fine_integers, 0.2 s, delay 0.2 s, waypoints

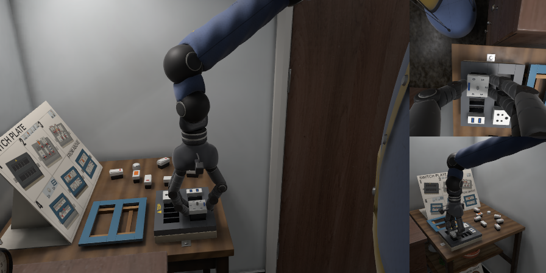R 557 -281 76, 0 0 -100, 85 53 0, 39, tips 0 -32 176, 15 30 178, -15 30 178. Base. Camera 194 372 567, 42 -82 -38, -89 -45 -3
55717,-28066,7577,-15250,-27424,-24,3932,0,-3152,17648,1517,3035,17820,-1517,3025,17808,0,0,0

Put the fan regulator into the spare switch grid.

55712,-28073,6631,-15183,-27576,-109,2502,0,-1980,17312,1517,2062,17604,-1517,2047,17596,3,3,6
